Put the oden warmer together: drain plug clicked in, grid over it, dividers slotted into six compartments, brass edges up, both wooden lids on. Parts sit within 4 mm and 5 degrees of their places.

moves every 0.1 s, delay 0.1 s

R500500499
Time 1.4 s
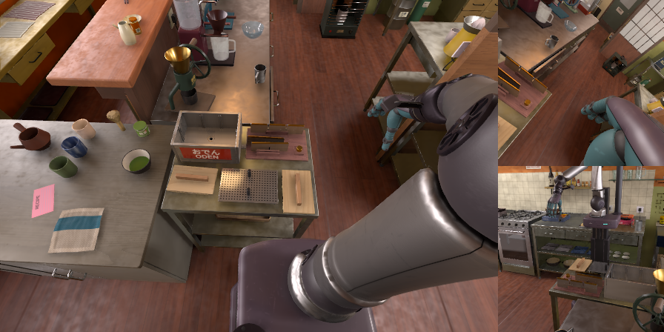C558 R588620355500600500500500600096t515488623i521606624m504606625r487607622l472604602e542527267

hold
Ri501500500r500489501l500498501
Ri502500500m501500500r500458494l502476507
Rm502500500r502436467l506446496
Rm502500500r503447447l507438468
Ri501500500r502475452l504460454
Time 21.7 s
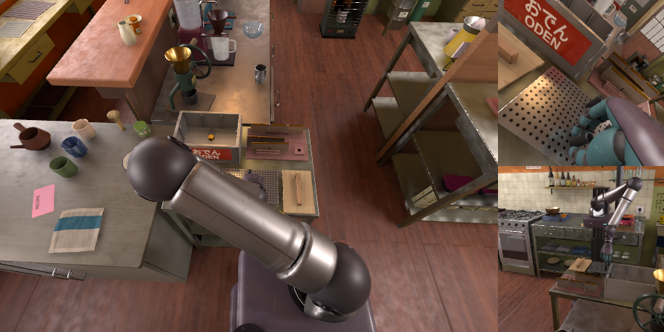C558 R500704347500600500500500600011t515533625i523559626m506560626r490540566l479539560e468576296

Rt500502500i500497500m500499500
Rt501506498i500498499m500498499l500500499
Rt501512496i499498498m500497498r500500497l500500498
Rt501513496i499496498m500496498l501500497
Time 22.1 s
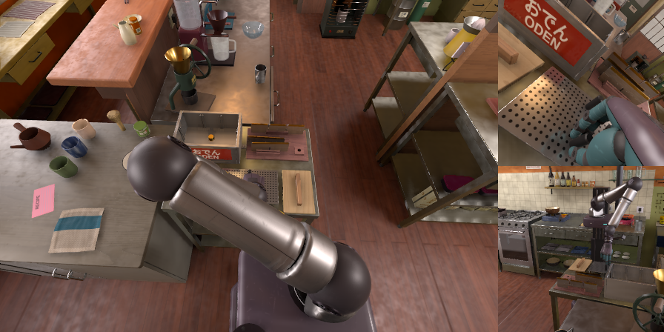C558 R500704347500600500500500600009t515533625i524557626m506557626r490540566l479539560e468576296

Ri499494498m500495498r500500497
R501495499m500494497r500500497l501501497
R501488499r500500497
R501479499l500500498
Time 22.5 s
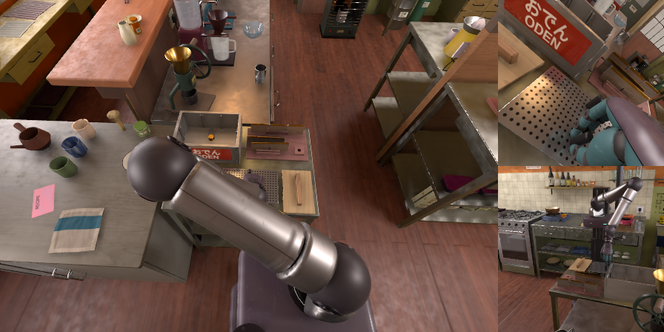C558 R500704347500600500500500600006t515536624i524557626m507557626r490540562l479539556e468576296

R501471499r500500497l500500498
R501466499
R501464500e518464480
R500459500i498493497r500501498l500501498e523461476
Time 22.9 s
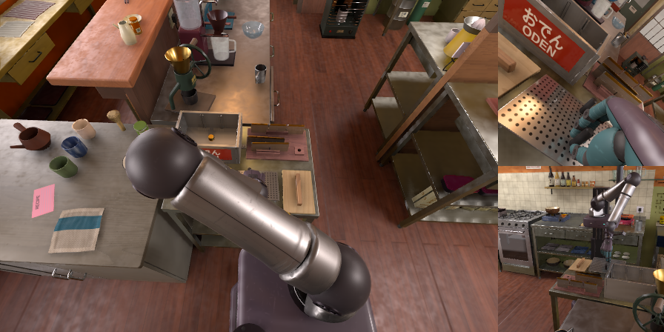C558 R500696347500600500500500600006t515537624i524558626m507558626r490540559l479540554e472567293

R500452500e530455470
R499443501e541448465
R497437505501500499500e549447460
R491437513t502508498m499492496r500501499l500501499e548455462
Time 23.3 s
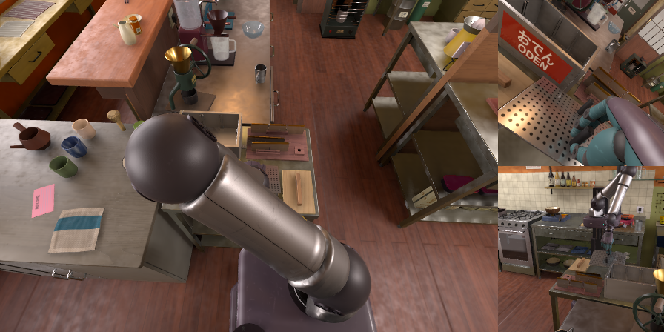C558 R499681347500600500500500600006t515537624i524558626m507559626r490541557l479541552e482552285

R482441523
R474451534
R467463543i498492497r499501499
R463476550
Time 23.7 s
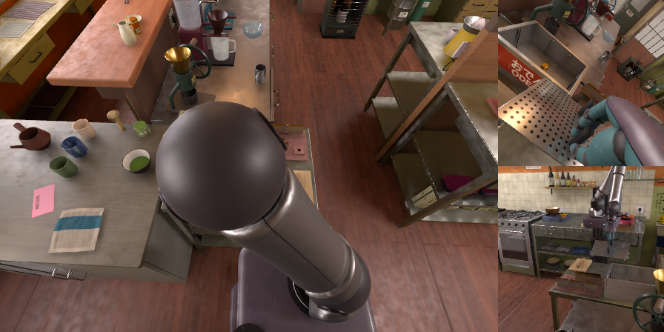C558 R494661354500600500500500600006t516537624i524558626m506558626r490542556l478542551e496539275

R460487553500501500500
R459494555
R459497555
R459497554501500500500
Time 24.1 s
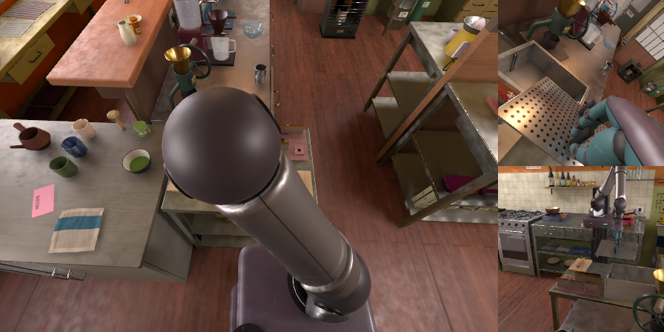C558 R481656372501600499501501600006t516537624i524558626m506558626r490542556l478542551e494542282

R459497554
R460497552
R462498551
R468499543
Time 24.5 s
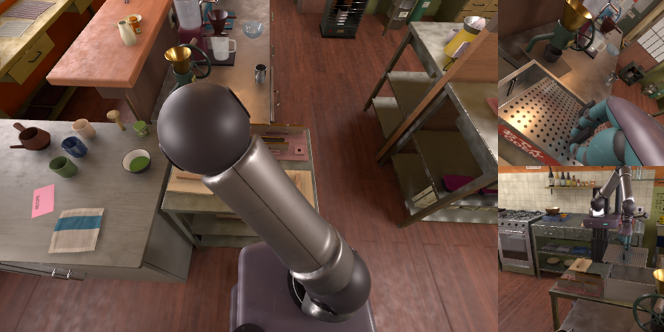C558 R465655392502600499501501600006t516537624i524558626m506558626r490542556l478542551e487553297

R476499533
R485500519
R493499509
hold
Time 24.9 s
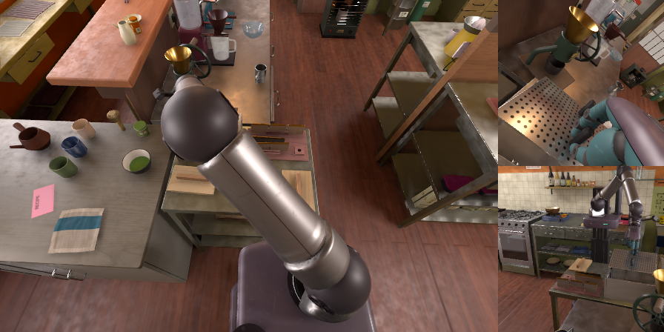C558 R457656402501600499501501600006t516537624i524558626m506558626r490542556l478542551e485559302

hold
hold
R501505497501499500500
R501513496501498500500
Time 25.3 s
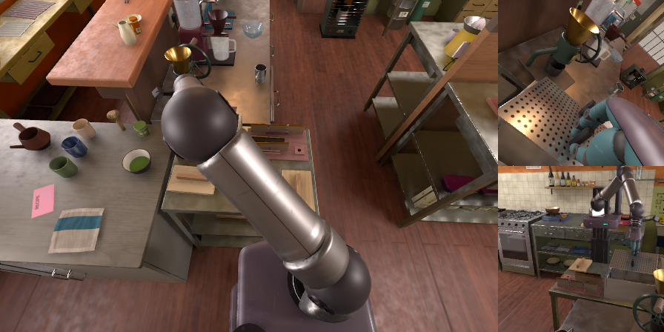C558 R456656403501600500501500600006t516537624i524558626m506558626r490542556l478542551e484560303

R501522495501497499500
R501528495
R501531496
R501533497500499500500
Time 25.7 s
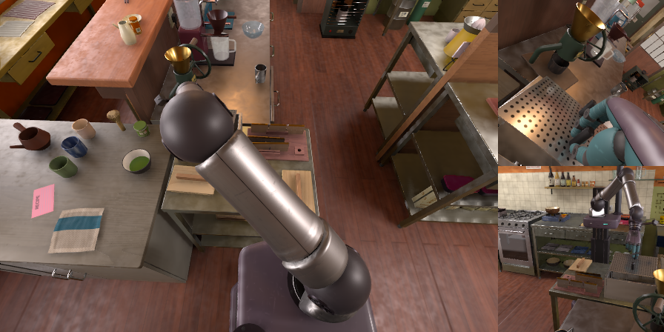C558 R456662403502600500498500600006t516537624i524558626m506558626r490542556l478542551e482562304

R501532499
R502533499t500508498m499492496r500501500
R501533499
R501533499
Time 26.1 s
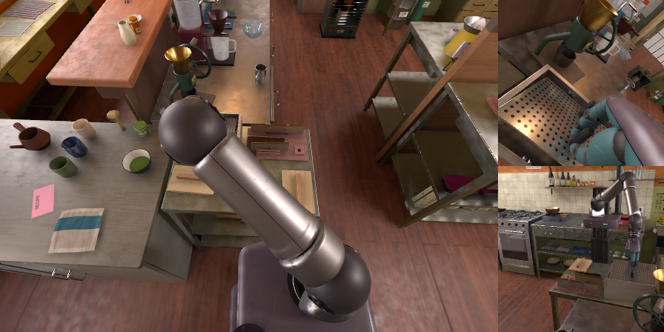C558 R456676402502600500497500600006t515537624i524558626m506558626r490543556l478542551e479570308

R501531499500500501500
R502529499498500501500
R502524499495500500500
R501519499493500500500
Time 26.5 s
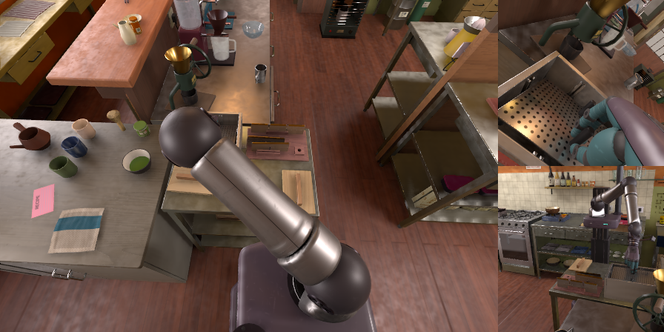C558 R456687402501600498497502600006t515537624i524558626m506558626r490543556l478542551e477577312

R501516498491500500500
R501515498490500501500
R501514498490500501500
R501512499492500501500
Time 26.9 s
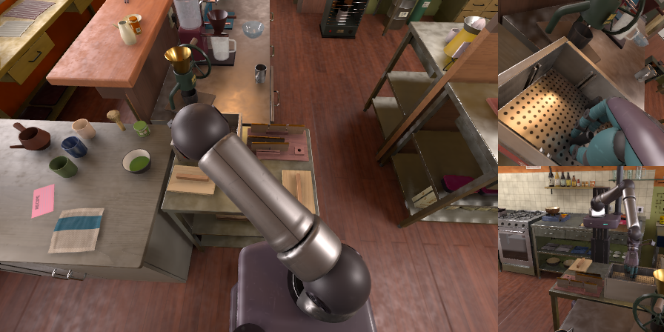C558 R456693402502599489497511599006t515535625i523557625m506556625r490543556l478542551e480579317

R501507499495500501500
R501502499497500500500i499495499m500495498
hold
hold
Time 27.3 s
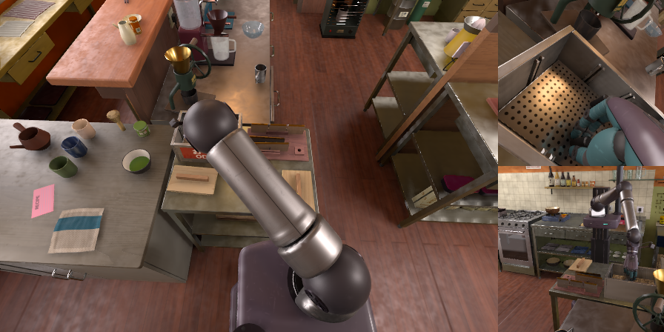C558 R456696401501598482497518598007t515534625i523556625m505556625r490543556l478542551e483581321

R501499499
hold
Rt500506498i500498499m500498499
R501499499t500501500i500501500m500500501
Rt500498500i500502500m500502500
Rt500496500i500504500m500505500
Rt500491499i500511500m500512500r500499502l500499501
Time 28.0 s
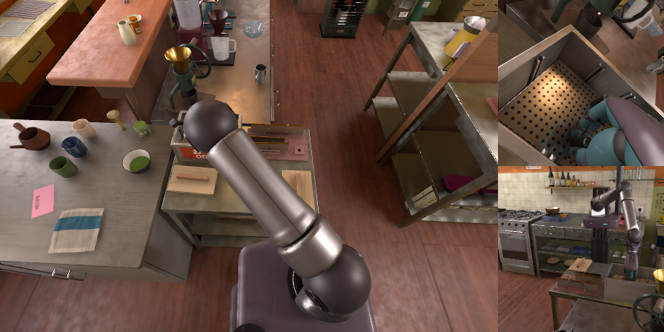C558 R456696401501598481497519598011t515531625i523557625m505557625r490543556l478542551e483581321

Ri500512500m500512500r500500504l501497503
Rt500496499i500508500m501507500r500499503l500499504
Ri500502500r500498506l500499503
Rr500498505l500501504
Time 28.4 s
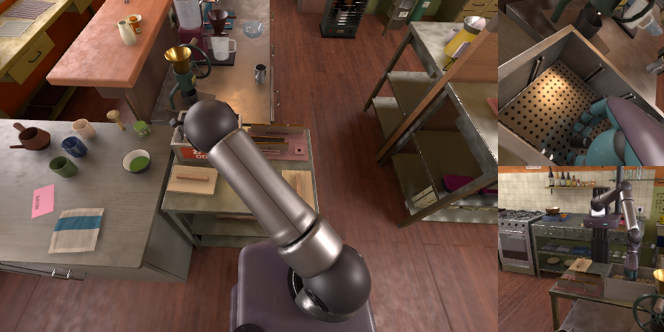C558 R456696401501598481497519598028t515525625i523568625m506568625r490542560l478540554e483581322

Rt500501500r500500504l501499504
R501496499r500500502l501499504
R501489499r500500502
R501477499
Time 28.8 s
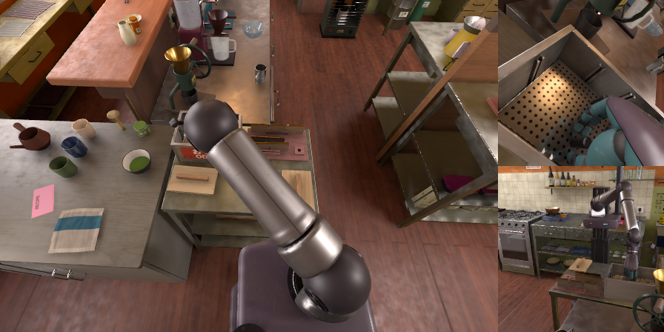C558 R456696401501598481497519598027t515526624i523567625m506568625r490541564l479539559e483581321

R502464499
R506453501502500500500
R515446503503501500500
R528450507505501500500
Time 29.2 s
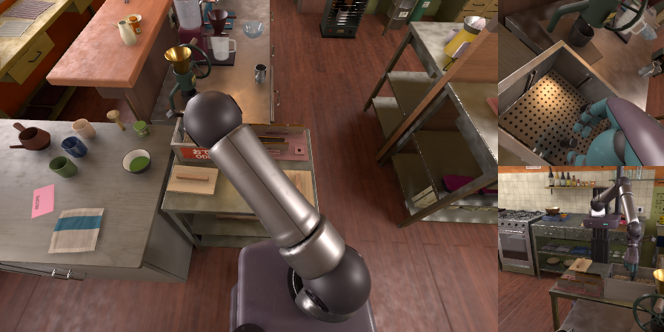C558 R457684401501598482497518598026t515526624i523567625m506568625r490540566l479539559e485575319

R542462512506501501500
R554478517506501500500
R560492519506501500500
R562501520505501500500
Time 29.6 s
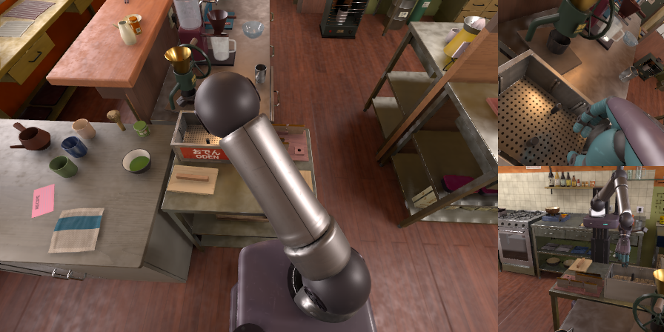C558 R471672407501599488498512599026t515526624i523567625m506568625r490540566l479539559e492564317

R562506519505500500500
R562508519505500500500
R562510519505501500500
R562510519505501500500
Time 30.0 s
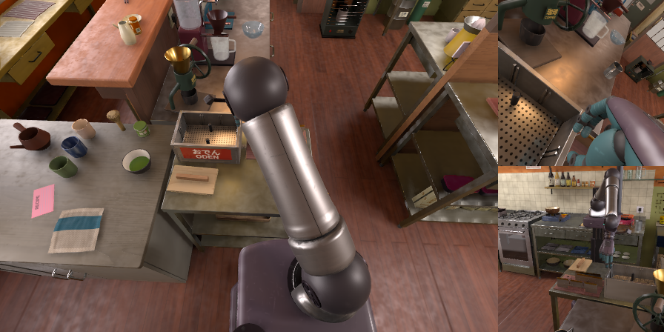C558 R491674414501600494499506600026t515526624i523567625m506568625r490540566l479539559e503562323

R562510519505501501500
R562510519505500501500
R562510519505501501500
R560511519505501500500
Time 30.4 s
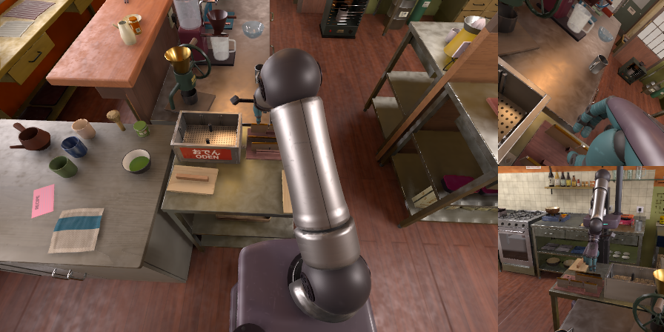C558 R514679422500600500500500600026t515526624i523567625m506568625r490540566l479539559e521564332

R556513518505501500500
R545515514
R532515509
R518512505501500500500
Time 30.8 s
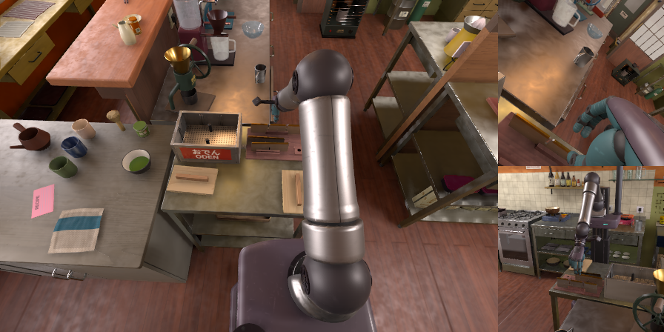C558 R529683427500600504501496600026t515526624i523567625m506568625r490540566l479539559e532567336

hold
hold
hold
hold
R500507499t500502500
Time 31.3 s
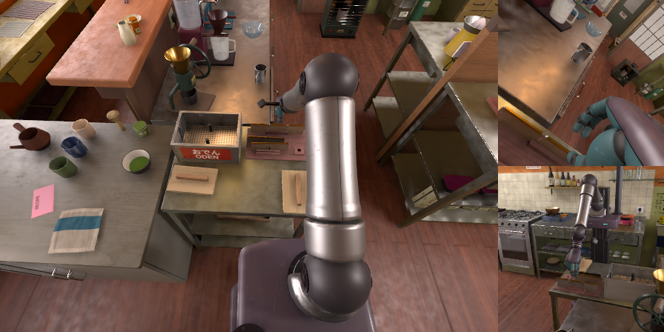C558 R532685428500600505500495600026t515526624i523567625m506568625r490540566l479539559e536570338

R500515499t501507498i500497499m500497499r500500499l500501499
R500525499t500502500i500499500m500499500r500500501l500501500
R500531499t501507498i500497499m500497499r500500499l500500499
R501530499t501510498i499495499m500496499r500500497l501500497
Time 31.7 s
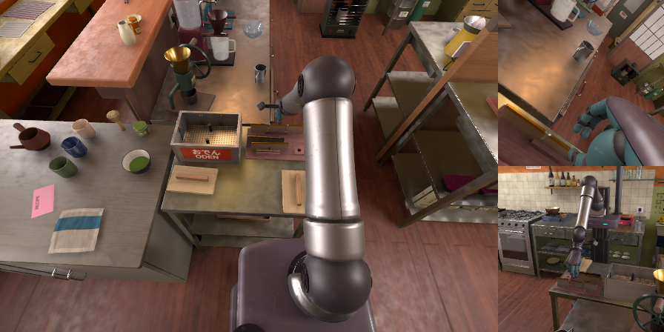C558 R532690428500600505500495600020t515530623i523566625m506566624r490541565l478539559e535573340

R501525499t500500501i500501500m500500501r500499500l501500501
R501515499t500503500i500499500m500498500r500500499l501500500
Rt499496501i501502501m500501501r500500502l500500502
Rt499495501l500500501
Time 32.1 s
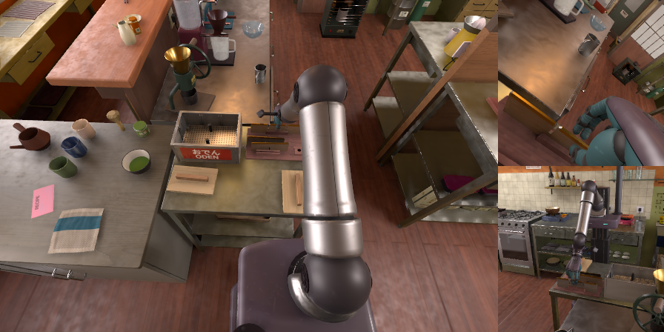C558 R532699428500600505500495600015t516534623i523564624m506564625r490540565l479539558e535580343

Rt499495501
Rr500500501
hold
Rt501507500i498495499m498497501
Ri498493498
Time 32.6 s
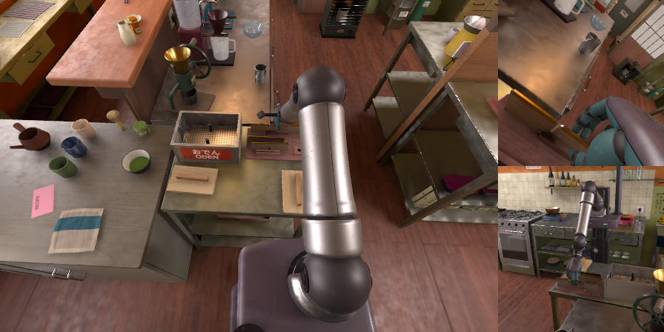C558 R532699428500600505500495600020t515530624i524565625m506564625r490540566l479539559e535580343

Rt501508500
Rt501509499i499493498m499496500
Rt501509498i499494498m499495499
Ri499494498
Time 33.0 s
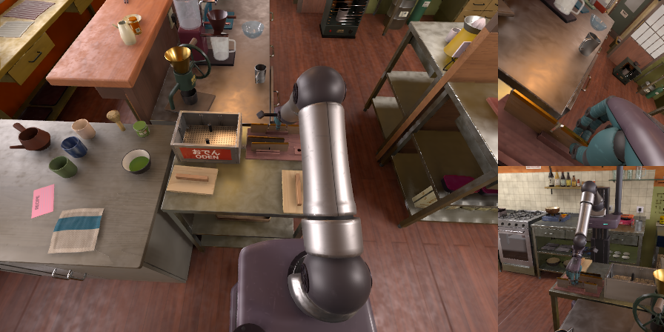C558 R532699428500600505500495600006t516538624i522557623m504561626r490540566l479539559e535580343

Rt501508497i499494497m500495498
Rt501511496m501495498
Rt501513495i500494497
Rt501515494m500496499
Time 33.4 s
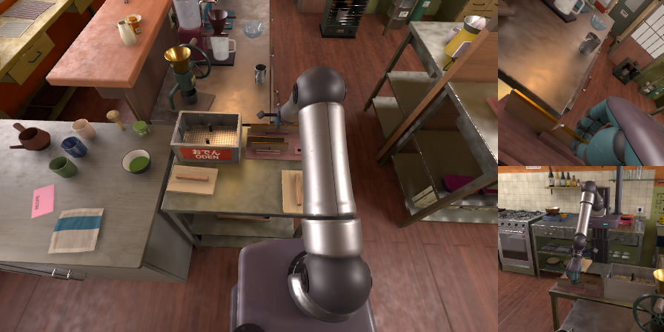C558 R532699428500600505501495600000t516541624i521555622m504556624r490540566l479539559e535580343

Rm500496499
Rt500515493
hold
hold
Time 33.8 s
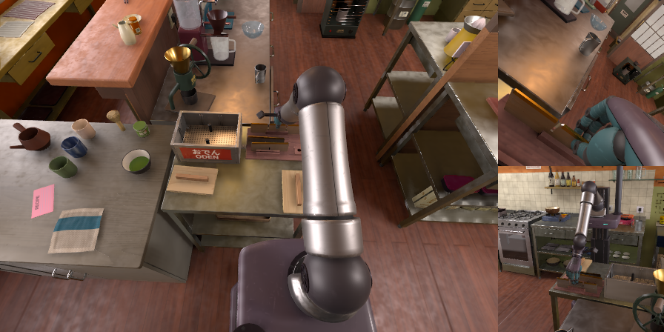C558 R532699428500600505500495600000t516543623i522556622m504556625r490540566l479539559e535580343

R501491499
R501482499
R501469499
R501459499
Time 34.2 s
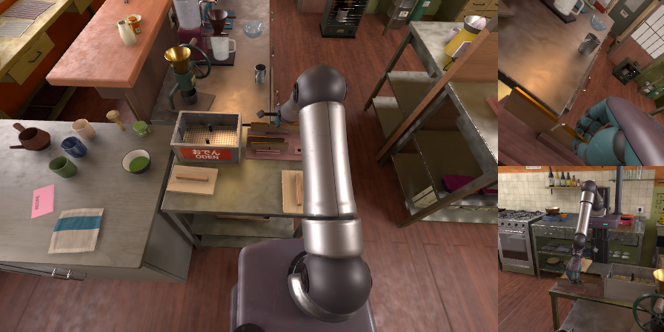C558 R532697428500600505500495600000t516543623i522556622m504556625r490540566l479539559e535578342

R500446499
R498438498500499500500
R489435497
R477440494499499500500
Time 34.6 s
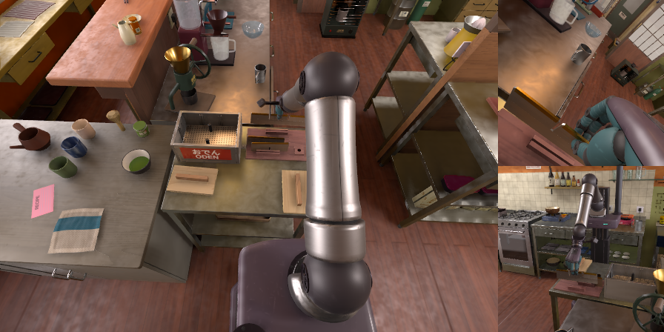C558 R531679428500600505500495600000t516543623i522556622m504556625r490540566l479539559e536564334

R460455490499499500500
R446471487499499500500
R438486485499499500500
R434494484499499500500
